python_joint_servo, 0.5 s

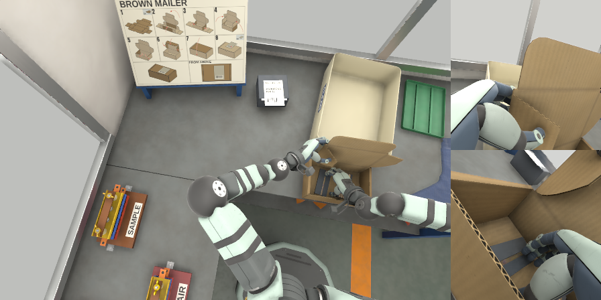R joints 87 15 76 108 53 44 -27, 464 52 838, 5 13 -99, 93 34 9, 56, tips 13 5 104, 18 74 105, 4 74 105, -11 74 102. L joints 121 51 22 117 -31 7 -18, 517 114 989, 8 -91 -41, -99 -4 -10, 31, tips 11 -22 103, 18 -63 104, 4 -67 105, -10 -66 102. Torso joints 710. Base. Camera 162 370 1827, 32 9 -94, 25 -97 0
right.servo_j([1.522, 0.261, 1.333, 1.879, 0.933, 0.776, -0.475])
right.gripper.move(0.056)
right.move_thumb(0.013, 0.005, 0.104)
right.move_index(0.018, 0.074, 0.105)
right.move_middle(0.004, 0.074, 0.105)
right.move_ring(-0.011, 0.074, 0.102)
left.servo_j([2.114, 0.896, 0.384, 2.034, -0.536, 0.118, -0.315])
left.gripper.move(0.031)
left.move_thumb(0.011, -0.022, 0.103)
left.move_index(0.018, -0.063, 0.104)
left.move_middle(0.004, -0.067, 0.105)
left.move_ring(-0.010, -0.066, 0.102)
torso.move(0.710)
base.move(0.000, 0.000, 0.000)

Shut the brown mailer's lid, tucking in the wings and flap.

right.servo_j([1.514, 0.258, 1.326, 1.868, 0.924, 0.771, -0.487])
right.move_thumb(0.013, 0.006, 0.105)
right.move_index(0.018, 0.074, 0.106)
left.servo_j([2.085, 0.853, 0.415, 2.005, -0.538, 0.141, -0.287])
left.gripper.move(0.024)
left.move_thumb(0.013, -0.024, 0.103)
left.move_index(0.018, -0.059, 0.105)
left.move_middle(0.004, -0.063, 0.105)
left.move_ring(-0.010, -0.059, 0.102)
